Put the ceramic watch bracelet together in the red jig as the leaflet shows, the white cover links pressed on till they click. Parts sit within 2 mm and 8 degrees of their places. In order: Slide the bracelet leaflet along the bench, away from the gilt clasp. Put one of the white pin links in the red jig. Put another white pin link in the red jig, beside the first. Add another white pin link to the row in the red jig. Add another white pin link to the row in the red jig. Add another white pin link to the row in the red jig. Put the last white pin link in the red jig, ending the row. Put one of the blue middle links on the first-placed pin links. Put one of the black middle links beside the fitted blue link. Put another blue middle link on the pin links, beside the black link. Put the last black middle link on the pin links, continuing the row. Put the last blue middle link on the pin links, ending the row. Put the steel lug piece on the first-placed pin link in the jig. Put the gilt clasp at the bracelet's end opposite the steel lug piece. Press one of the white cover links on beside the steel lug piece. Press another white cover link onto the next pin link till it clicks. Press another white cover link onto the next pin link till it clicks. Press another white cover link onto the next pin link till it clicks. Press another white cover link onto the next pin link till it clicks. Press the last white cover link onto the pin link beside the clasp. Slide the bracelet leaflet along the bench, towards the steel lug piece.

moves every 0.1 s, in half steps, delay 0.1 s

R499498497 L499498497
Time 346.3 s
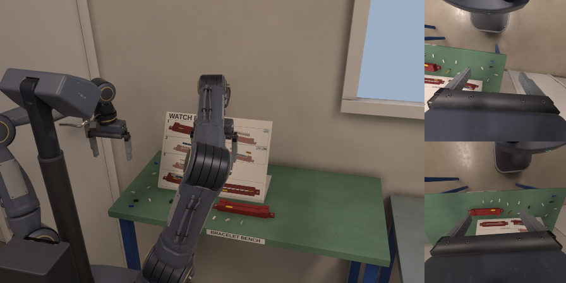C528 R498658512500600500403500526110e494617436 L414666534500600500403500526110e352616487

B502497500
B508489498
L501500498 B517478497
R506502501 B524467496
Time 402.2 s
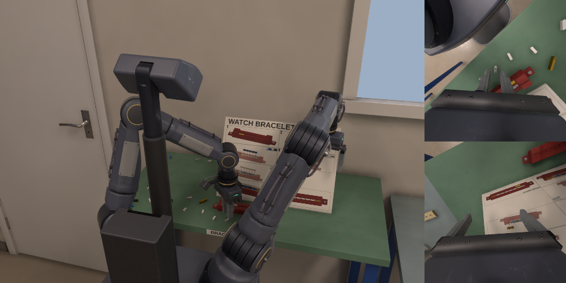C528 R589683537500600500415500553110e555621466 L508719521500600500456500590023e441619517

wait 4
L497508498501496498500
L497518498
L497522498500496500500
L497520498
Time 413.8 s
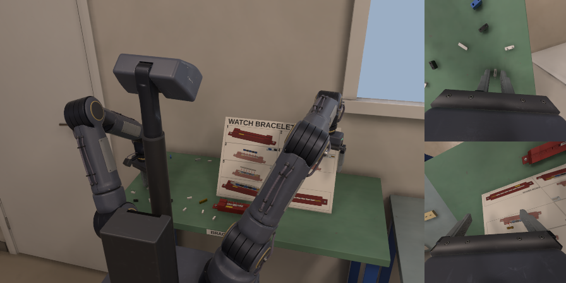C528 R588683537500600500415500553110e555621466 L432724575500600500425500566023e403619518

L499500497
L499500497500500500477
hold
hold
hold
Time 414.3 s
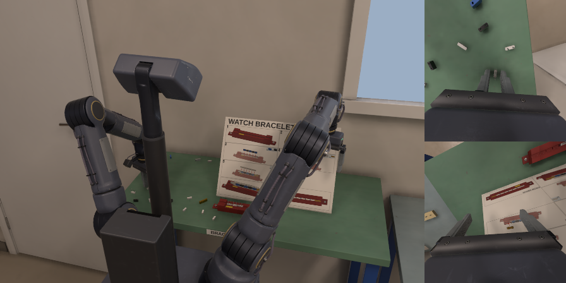C528 R588683537500600500415500553110e555621466 L432725574500600500425500566017e403619518

hold
hold
hold
hold
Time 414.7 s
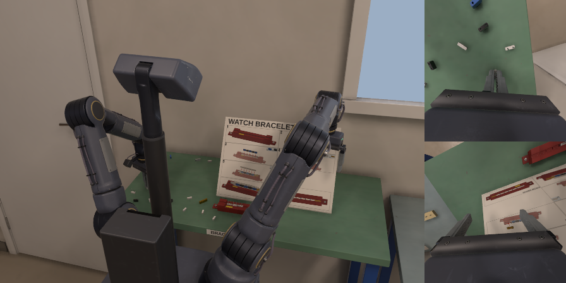C528 R588683537500600500415500553110e555621466 L432725575500600500425500566005e403619518

L498484499500502500500
L502466497500504500500
L515450490500512500500
L532444484500520500500
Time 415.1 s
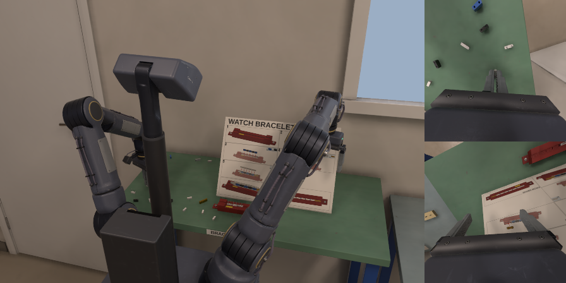C528 R588683537500600500415500553110e555621466 L433718574500600500428500569005e402618515

L557452473500526500500
L579466462500530500500
L588482458500532500500
L592492456498532499500
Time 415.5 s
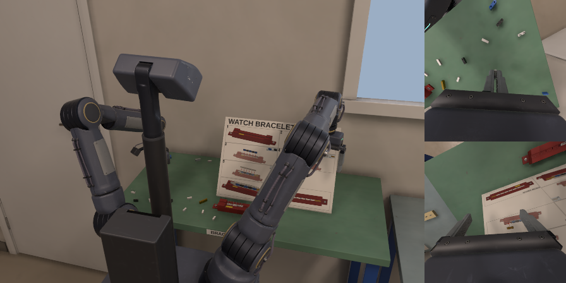C528 R588683537500600500415500553110e555621466 L449711567499600500444499583005e404618513

L592498456498532499500
L589498456501532498500
L592500456501532498500
L593500454501532498500
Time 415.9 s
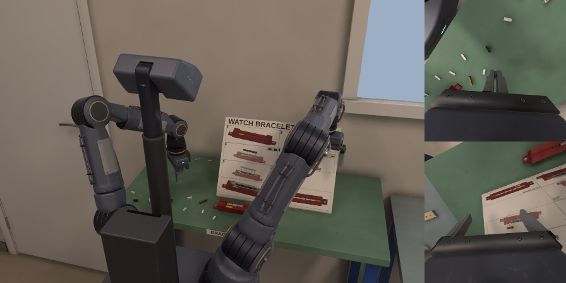C528 R588683537500600500415500553110e555621466 L469710558500600500466499594005e411618518

L592498456500532500500
L592498456498532499500
L591500457498532499500
L592500456501532498500
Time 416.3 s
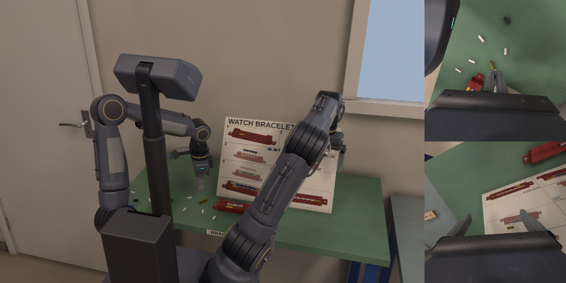C528 R588683537500600500415500553110e555621466 L490710549499600500490500599005e423619523

L592498456501532498500
L593498454501532498500
L587500457500530500500
L583502460500528500500
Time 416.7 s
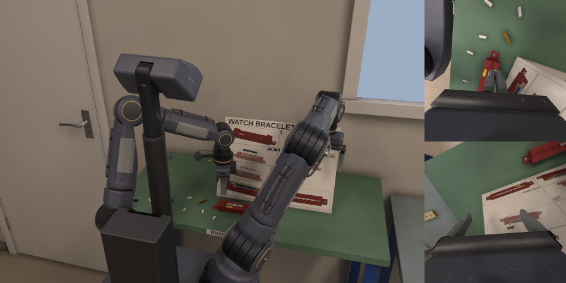C528 R589683537500600500415500553110e555621466 L510710539499600500513500599005e439623527

L570502466499524497500
L558504471499522497500
L539506481501514498500
L524510486500508500500
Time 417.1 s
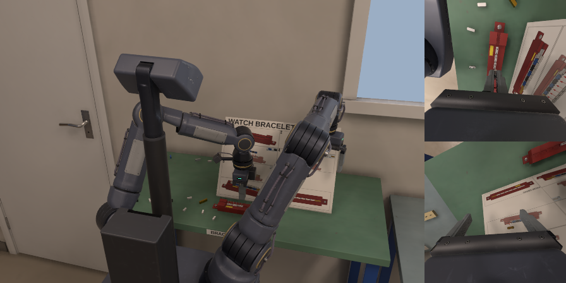C528 R589683537500600500415500553110e555621466 L523712533500600500528500596005e449626527

L509510492
L501508498
hold
hold
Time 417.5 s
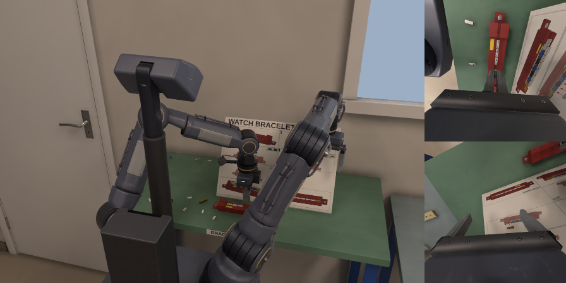C528 R589683537500600500415500553110e555621466 L525714533500600500530500595005e451627528

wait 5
L497506498498500499500
L498512496495500497500
L499516497493500496500
L498518499491500495500
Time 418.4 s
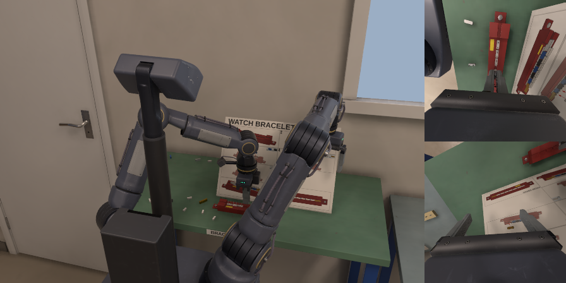C528 R589683537500600500415500553110e555621466 L525715533501600498530502595005e451628529

L497518498493500496500
L497514498495500497500
L498510499
L498506499
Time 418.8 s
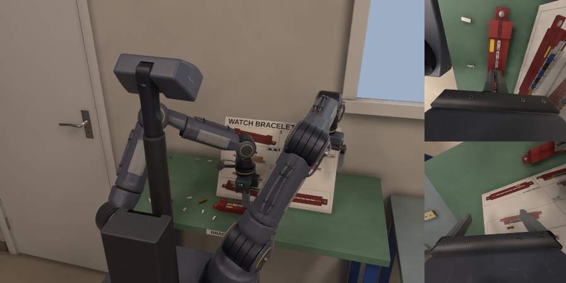C528 R589683537500600500415500553110e555621466 L525719533503600493530506595005e451629532

L497502501
L496500502
L494500503504500500500
L493500501509500500500
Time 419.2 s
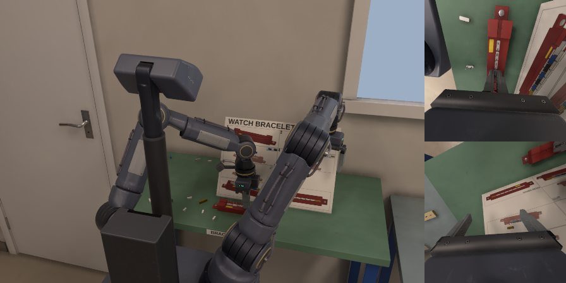C528 R589683537500600500415500553110e555621466 L525720533503600493530506595005e451629531

L494500499510500503500
L497502498509498505500
L497502498506500506500
hold
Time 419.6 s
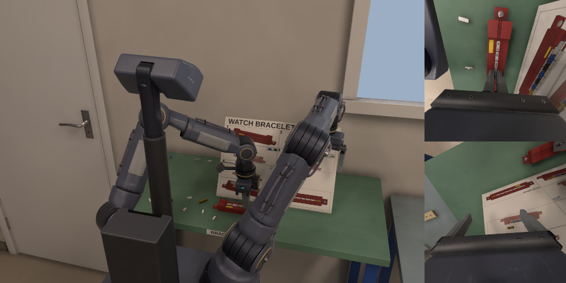C528 R589683537500600500415500553110e555621466 L524720533501600500529500596005e453629529

L498500499501500503500
hold
hold
L498500499501500498518
